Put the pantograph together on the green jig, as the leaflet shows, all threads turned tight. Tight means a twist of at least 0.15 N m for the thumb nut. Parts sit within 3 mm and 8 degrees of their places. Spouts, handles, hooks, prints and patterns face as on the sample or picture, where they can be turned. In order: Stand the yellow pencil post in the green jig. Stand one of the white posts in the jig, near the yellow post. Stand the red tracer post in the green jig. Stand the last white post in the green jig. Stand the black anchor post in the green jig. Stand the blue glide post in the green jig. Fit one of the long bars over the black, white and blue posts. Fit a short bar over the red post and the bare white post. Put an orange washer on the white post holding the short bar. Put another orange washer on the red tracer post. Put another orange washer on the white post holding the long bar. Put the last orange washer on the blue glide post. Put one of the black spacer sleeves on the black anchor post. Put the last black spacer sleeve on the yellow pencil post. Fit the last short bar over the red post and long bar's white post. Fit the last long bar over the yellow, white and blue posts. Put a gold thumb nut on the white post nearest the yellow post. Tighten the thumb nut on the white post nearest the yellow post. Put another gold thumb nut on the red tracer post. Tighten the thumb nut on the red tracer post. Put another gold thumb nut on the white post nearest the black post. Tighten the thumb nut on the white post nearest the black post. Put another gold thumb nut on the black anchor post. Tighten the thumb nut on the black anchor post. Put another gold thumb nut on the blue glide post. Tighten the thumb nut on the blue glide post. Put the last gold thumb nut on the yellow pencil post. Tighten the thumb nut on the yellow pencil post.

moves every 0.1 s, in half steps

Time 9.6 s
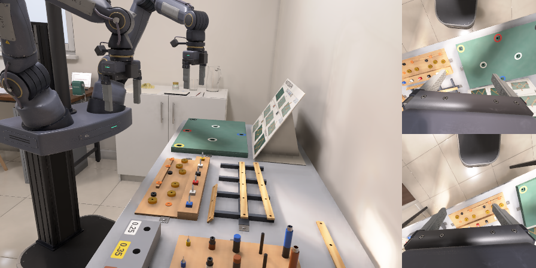C518 R446550459500600500546500589110e373460455 L496544527500600500546500589110e443461580

R498498501 L498498501
B502497502
B507491507
B514482514
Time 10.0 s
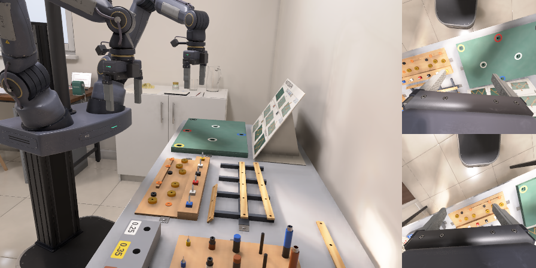C518 R447549457500600500544500590110e375460453 L496544526500600500544500590110e443461579

B521473521
B527465528
B532459532
B536454535
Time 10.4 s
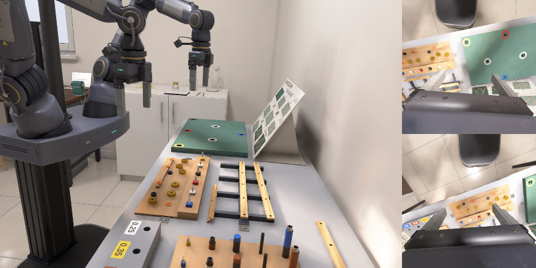C518 R458549444500600500536500593110e385460436 L501544517500600500536500593110e444461566

B540450539
B540450540
B541449541
B538452539
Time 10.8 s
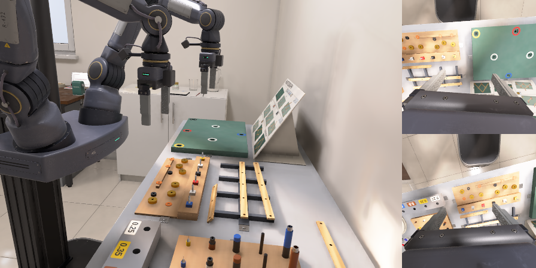C518 R476550428500600500525500597110e404460411 L510544505500600500525500597110e446461548

B536455536
B531460531
B527465527
B521473521
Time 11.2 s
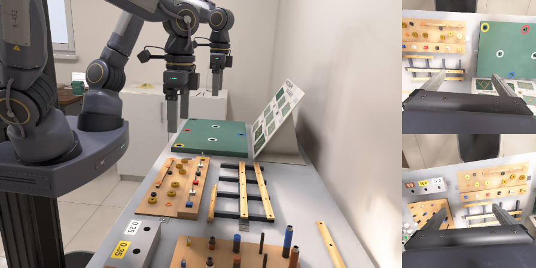C518 R489550418500600500516500599110e421460393 L516544498500600500516500599110e450461533

B514482515
B507491508
hold
hold
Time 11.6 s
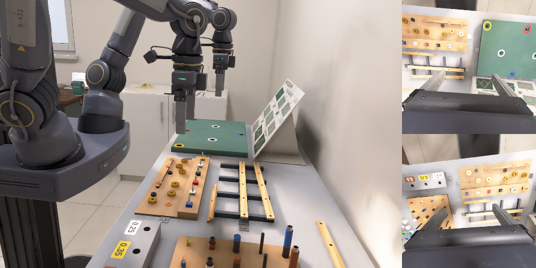C518 R493549416500600500513500599110e426460388 L518543496500600500514500599110e451461529

hold
hold
hold
hold
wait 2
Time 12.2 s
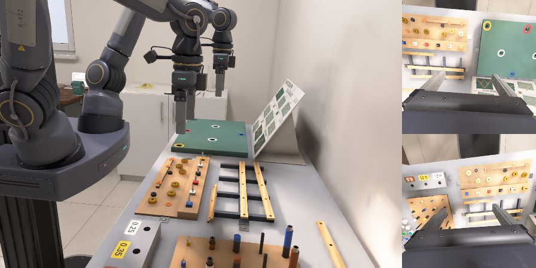C518 R493549415500600500514500599110e426460388 L518544496500600500514500599110e451461529

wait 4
L496498500
hold
hold
hold
R488498486 L494512498500500500460
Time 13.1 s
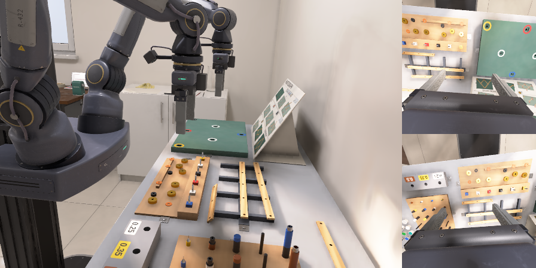C518 R493549415500600500514500599110e426460388 L518544496500600500514500599110e451461529

R475498469 L488530494500500500460
R458496447 L480556487500498500460
R444494430 L477576481500498500460
R436494420 L473586479500500500460
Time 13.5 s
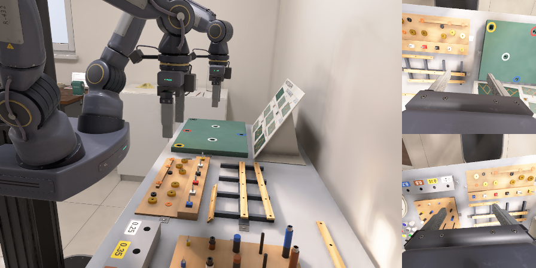C518 R485549405500600500513500599110e416458385 L515555493500600500513500599079e453462528

R433494412 L471594479500500498460
R433494412 L471596479500498498466
R433494412 L471598479
R433496412 L473592479
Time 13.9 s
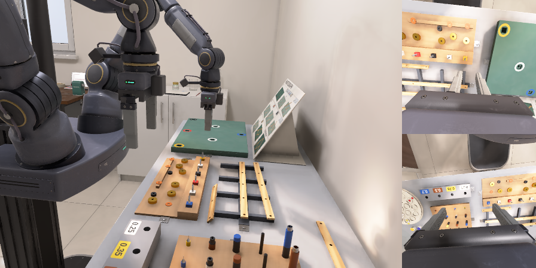C518 R471548386500600500513500599110e399457385 L509576489500600500512500599031e461466523

R433496412 L476582483
R433494414 L484560490
R433494414 L492538496
R436494418 L498518500
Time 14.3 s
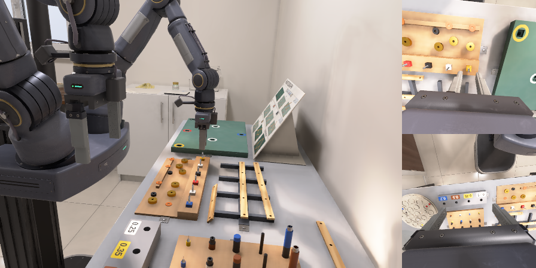C518 R456547366500600501514499599110e388457389 L505590486500600500512500599031e468470517

R442494426
R456494445
R471496465
R484498484
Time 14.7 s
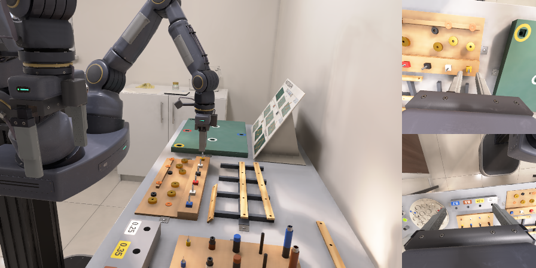C518 R447546353500600501513499599110e385457391 L505591486500600500512500599031e468471517

hold
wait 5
R498498502
hold
hold
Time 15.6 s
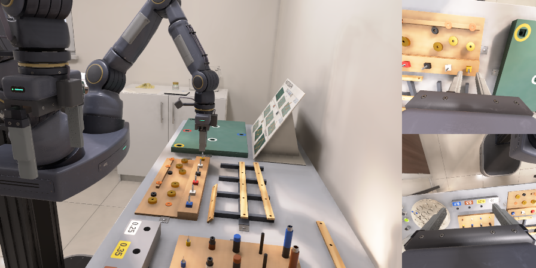C518 R446546353500600500514500599110e385457392 L505591486500600500512500599031e468471517

R498498502
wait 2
L496512500
L496524500
L498534500
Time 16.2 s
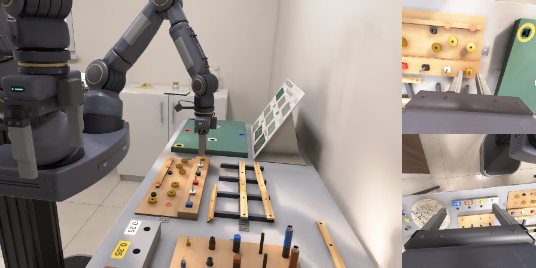C518 R446546353500600500513500599110e385457392 L505595486500600500512500599031e470472516

L498538502
L498530502
L498520502
hold
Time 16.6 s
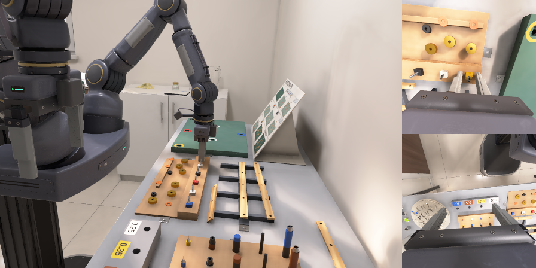C518 R446546353500600500513500599110e385457392 L505601486500600500512500599031e474475513

hold
hold
L498498500500500500469
hold
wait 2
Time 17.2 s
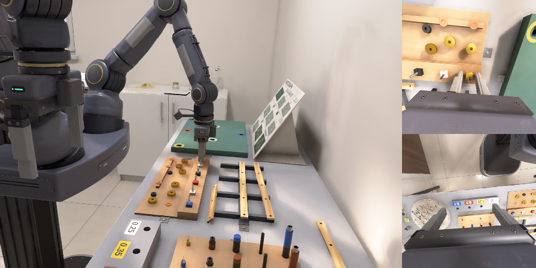C518 R446546353500600500514500599110e385457392 L505601486500600500512500599022e474475513

hold
hold
hold
hold
L500482502
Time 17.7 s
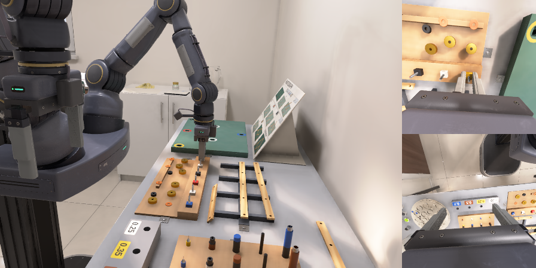C518 R446546353500600500514500599110e385457392 L505600486500600500512500599015e474475513

L498464502
L492442512
L481430525
L464440551
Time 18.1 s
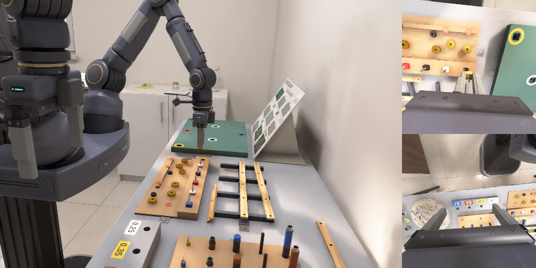C518 R446546353500600500513500599110e385457392 L503588490501600500512500599015e466469519

L448464576
L439484590
L437496592
L437508590
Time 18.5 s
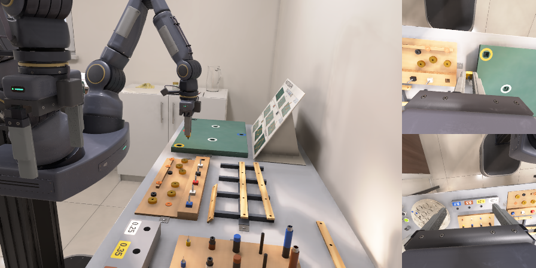C518 R446546353500600500514500599110e385457392 L491585506500600500512500599015e453462531

L441520584
L458540561
L477554535
L490552516
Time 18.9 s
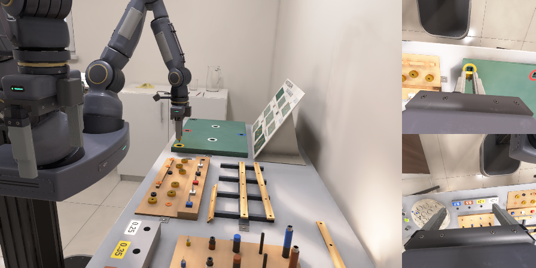C518 R446546353500600500514500599110e385457392 L482593520500600500512500599015e453464535

L496540504
L498520500
hold
hold
hold
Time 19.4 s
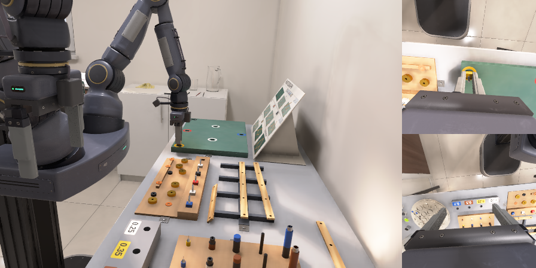C518 R446546353500600500513500599110e385457392 L482598520500600500512500599015e458466533

L498500500
hold
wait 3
L498500500
L498504500
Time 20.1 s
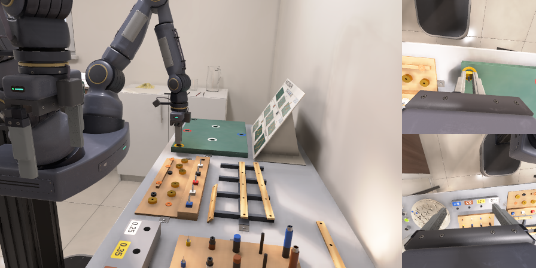C518 R446546353500600500514500599110e385457392 L482599520500600500512500599015e459466533

L498506500
L500508502
L500510502
L500512502
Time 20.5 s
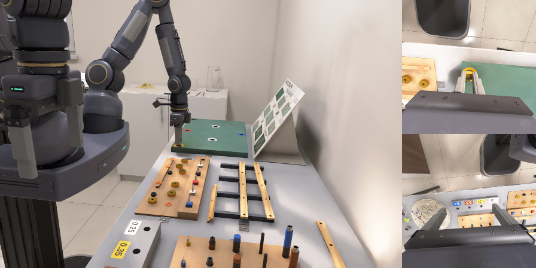C518 R446546353500600500513500599110e385457392 L482599520500600500512500599015e460467533

L500500502
hold
L498500500
hold
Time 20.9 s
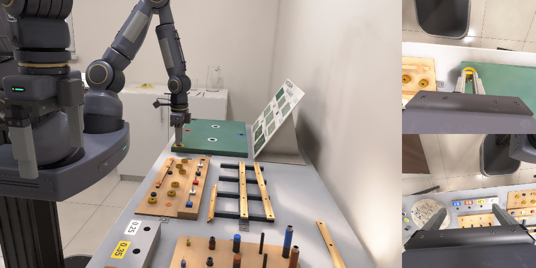C518 R446546353500600500514500599110e385457392 L482600520500600500512500599015e460467533

hold
L498498500
hold
L498502500
L498504500
L498506500
L498506500498500500500
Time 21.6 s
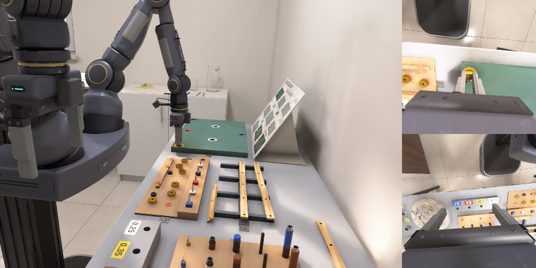C518 R446546353500600500513500599110e385457392 L482599520500600500512500599015e460467532

L498504500
hold
hold
L496502500
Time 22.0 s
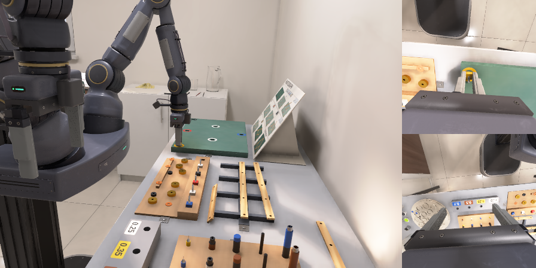C518 R446546353500600500513500599110e385457392 L482600520500600500512500599015e460467533

hold
L498504500
L498504500
L498504502
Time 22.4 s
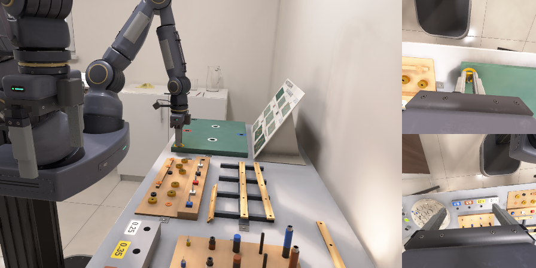C518 R446546353500600500514500599110e385457392 L482601520500600500512500599015e461468532

L498504502
L498506502
hold
hold
hold
L498504502
L498504502500500500500
L498500502
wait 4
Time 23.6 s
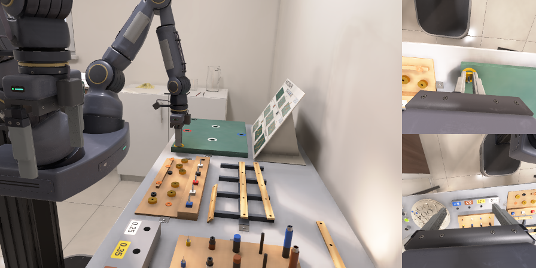C518 R446546353500600500513500599110e385457392 L482601520501600500512500599015e461468532

L500500500
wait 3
L498500500500500500510
hold
hold
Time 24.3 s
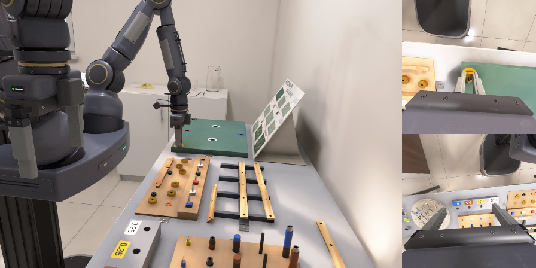C518 R446546353500600500513500599110e385457392 L482601520500600500512500599015e461468532

hold
hold
hold
L498484502
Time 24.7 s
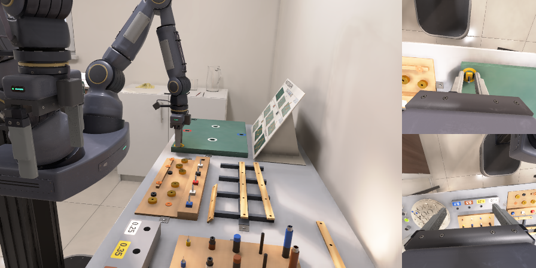C518 R446546353500600500514500599110e385457392 L482601520500600500512500599025e461468532

L500468500500500500506
L500452496
L504446486
L517452458
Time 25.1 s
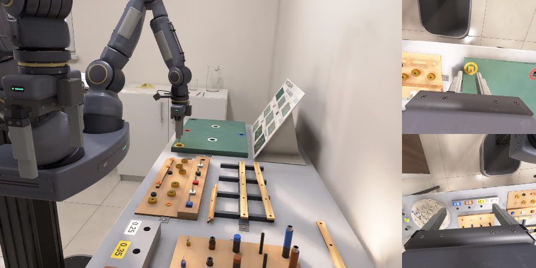C518 R446546353500600500513500599110e385457392 L483590518500600500512500599031e452463535

L530468431
L536486417
L539496409
L539500409
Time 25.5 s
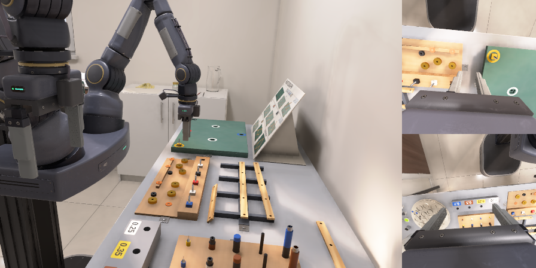C518 R446546353500600500514500599110e385457392 L491588501500600500512500599031e456463527

L539500411
L539498411
L537500413
L534504419
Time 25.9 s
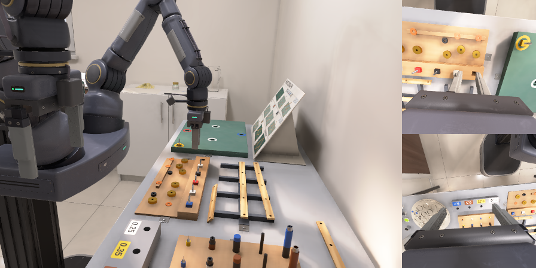C518 R446546353500600500513500599110e385457392 L500588480500600500512500599031e464467515

L528508431
L519514455
L507518482
L502512496
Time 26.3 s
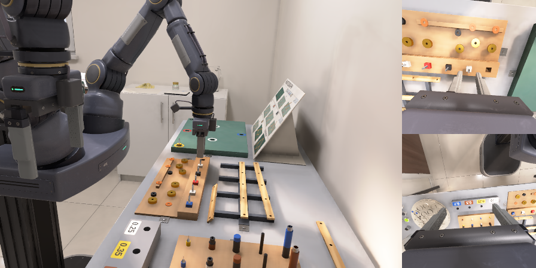C518 R446546353500600500513500599110e385457392 L504591471500600500512500599031e469472507

L500502500
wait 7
L500500502
hold
hold
L498498502
hold
L498500502
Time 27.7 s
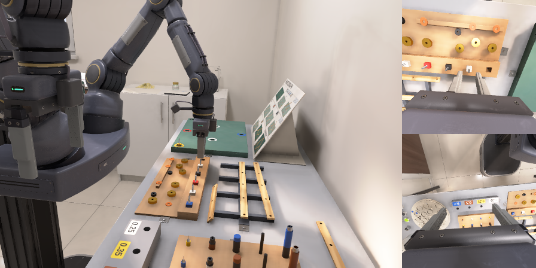C518 R446546353500600500513500599110e385457392 L504591471500600500512500599031e470472507

L498510502
L496524502500498500500
L496534502
L496538502
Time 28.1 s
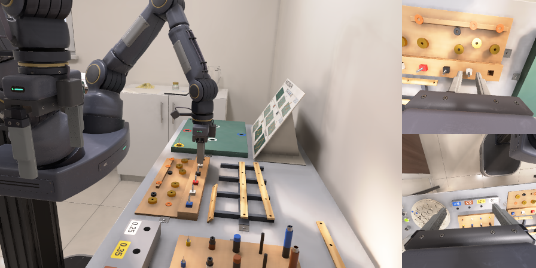C518 R446546353500600500513500599110e385457392 L504597471500600500511500599031e472474505

L496530502
L498520502500500500500
hold
hold
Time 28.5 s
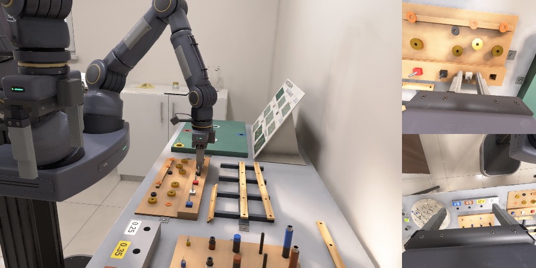C518 R446546353500600500513500599110e385457392 L503601471500600500511500599031e474477503

L500498502500500500469
hold
hold
hold
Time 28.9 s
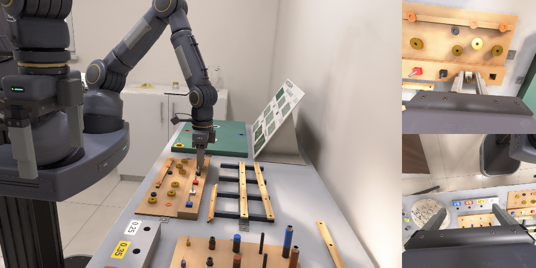C518 R446546353500600500514500599110e385457392 L504601471500600500511500599019e474477503

hold
L498500502
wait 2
L498484502
L498466504
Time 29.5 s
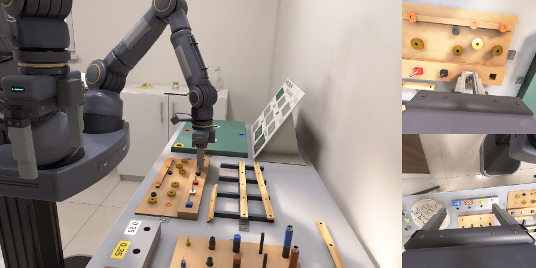C518 R446546353500600500513500599110e385457392 L504600471500600500511500599015e474476503

L500444510
L501432522
L508442552
L514460582
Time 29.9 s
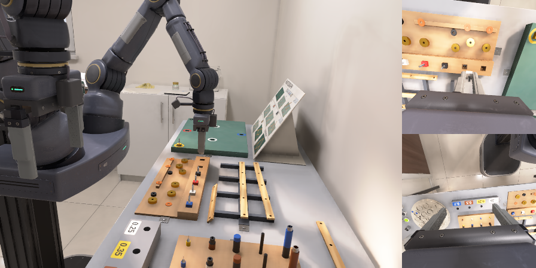C518 R446546353500600500513500599110e385457392 L504588475500600500511500599015e467469512

L517480599
L517492603
L517498605
L517500603
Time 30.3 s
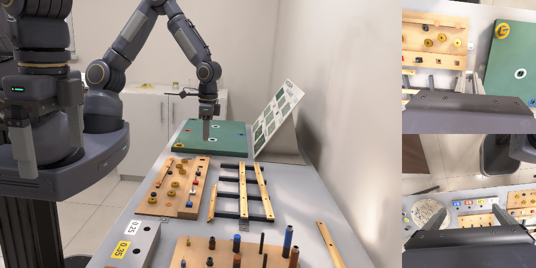C518 R446546353500600500514500599110e385457392 L508585496500600500511500599015e463468525

L517500601
L519498605
L517498603
L517500603
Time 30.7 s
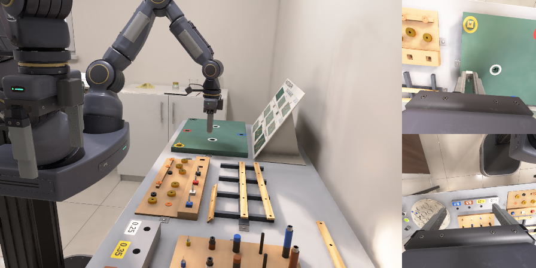C518 R446546353500600500514500599110e385457392 L512585518500600500511500599015e461469536

L515512598
L515524592
L510542562
L505552534
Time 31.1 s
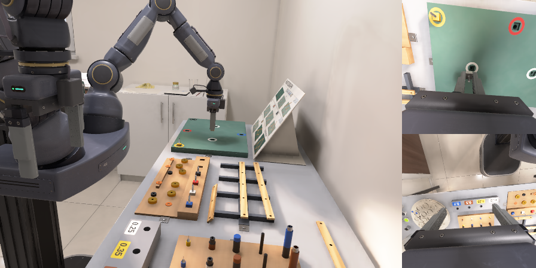C518 R446546353500600500514500599110e385457392 L516589539500600500511500599015e464473543

L502548512
L500536502
L498518500
hold
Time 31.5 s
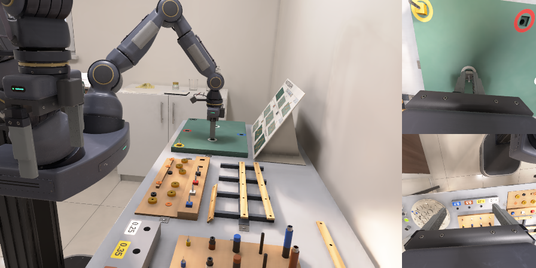C518 R446546353500600500513500599110e385457392 L516598541500600500511500599015e469478543

hold
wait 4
L498498498
hold
hold
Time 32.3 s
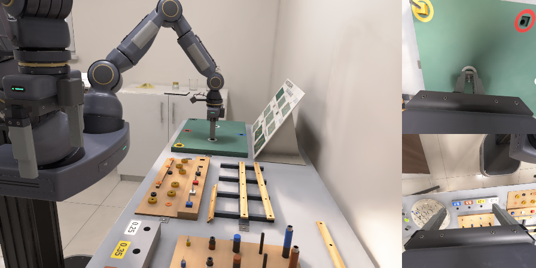C518 R446546353500600500513500599110e385457392 L516598541500600500511500599015e469477543

hold
hold
L498500500
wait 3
L498498500500502500500
L498500500
L500504500
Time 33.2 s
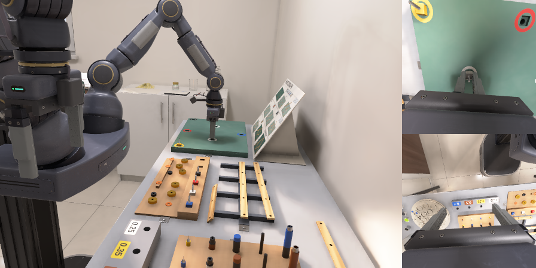C518 R446546353500600500514500599110e385457392 L516599541500600500512500599015e469478543

L500506500
L498508500
L498510500
L498508500
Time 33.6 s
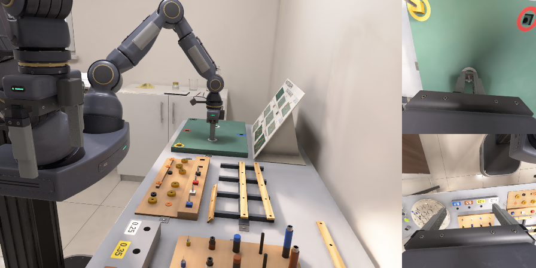C518 R446546353500600500513500599110e385457392 L516601541500600500512500599015e470479543

hold
hold
L498500500500500500510
hold
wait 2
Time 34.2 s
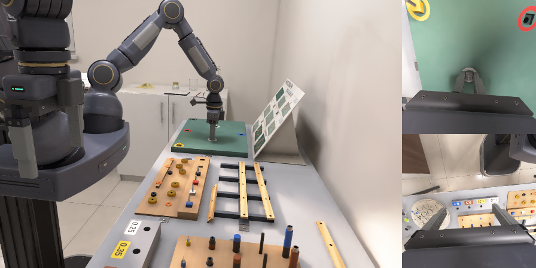C518 R446546353500600500514500599110e385457392 L516601541499600500512500599025e470479543

hold
hold
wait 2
L498480500
L498462498500500498506
